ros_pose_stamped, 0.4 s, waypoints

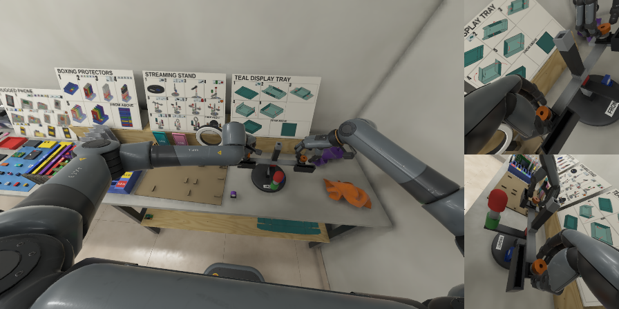R 580 -266 180, 1 -1 -100, 43 90 -1, 30, tips 17 24 123, 26 70 124, 6 71 124, -13 40 65. L 574 -14 180, -1 0 -100, -93 36 1, 30, tips 17 -24 123, 26 -70 124, 6 -70 125, -13 -40 63. Head 6 50. Camera 126 8 707, 64 7 -77, 10 -99 0
right_pose: {position: {x: 0.5797, y: -0.2659, z: 0.1798}, orientation: {x: 0.218, y: 0.976, z: -0.005, w: 0.006}}
right_gripper: {position: 0.0304}
right_thumb: {thumb_x: 0.0166, thumb_y: 0.0236, thumb_z: 0.1233}
right_index: {index_x: 0.0257, index_y: 0.0703, index_z: 0.1242}
right_middle: {middle_x: 0.0056, middle_y: 0.0706, middle_z: 0.1243}
right_ring: {ring_x: -0.0132, ring_y: 0.0403, ring_z: 0.0650}
left_pose: {position: {x: 0.5741, y: -0.0142, z: 0.1800}, orientation: {x: 0.564, y: -0.826, z: -0.003, w: 0.004}}
left_gripper: {position: 0.0298}
left_thumb: {thumb_x: 0.0173, thumb_y: -0.0238, thumb_z: 0.1233}
left_index: {index_x: 0.0256, index_y: -0.0702, index_z: 0.1243}
left_middle: {middle_x: 0.0056, middle_y: -0.0699, middle_z: 0.1245}
left_ring: {ring_x: -0.0132, ring_y: -0.0401, ring_z: 0.0626}
head: {pan: 0.102, tilt: 0.873}

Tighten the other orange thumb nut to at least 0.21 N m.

right_pose: {position: {x: 0.5803, y: -0.2646, z: 0.1806}, orientation: {x: -0.167, y: 0.986, z: 0.001, w: 0.000}}
right_gripper: {position: 0.0301}
right_thumb: {thumb_x: 0.0165, thumb_y: 0.0244, thumb_z: 0.1226}
right_index: {index_x: 0.0256, index_y: 0.0707, index_z: 0.1242}
right_middle: {middle_x: 0.0056, middle_y: 0.0702, middle_z: 0.1243}
right_ring: {ring_x: -0.0132, ring_y: 0.0403, ring_z: 0.0655}
left_pose: {position: {x: 0.5767, y: -0.0147, z: 0.1798}, orientation: {x: 0.830, y: -0.558, z: -0.002, w: 0.001}}
left_gripper: {position: 0.0302}
left_thumb: {thumb_x: 0.0173, thumb_y: -0.0234, thumb_z: 0.1233}
left_index: {index_x: 0.0256, index_y: -0.0703, index_z: 0.1243}
left_middle: {middle_x: 0.0056, middle_y: -0.0704, middle_z: 0.1245}
left_ring: {ring_x: -0.0133, ring_y: -0.0404, ring_z: 0.0655}
